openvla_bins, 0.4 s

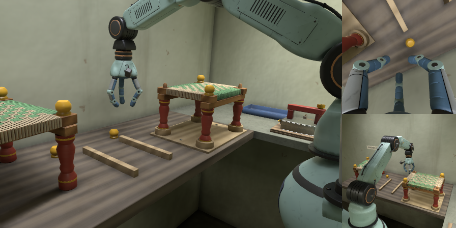R -169 -43 924, -4 97 26, -98 -9 17, 46, tips 0 -31 146, 27 16 146, -27 16 146. Base. Camera 322, 5 -97 -25

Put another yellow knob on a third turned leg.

112 144 105 129 123 126 81 128 128 128 128 128 128 128 128 128 128 128 128
